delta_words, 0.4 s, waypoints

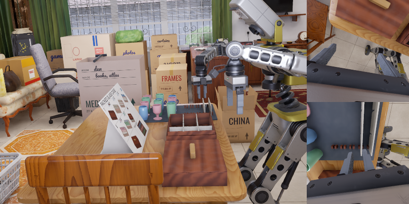R 255 472 1930, 0 100 0, 99 0 15, 24. L 278 342 1204, 0 100 0, -6 0 100, 110. Base. Camera 1354, -2 25 97, 100 6 0

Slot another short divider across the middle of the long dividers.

R right 19 down 7 away 68 cw 14 L tipaway 0 B500500500
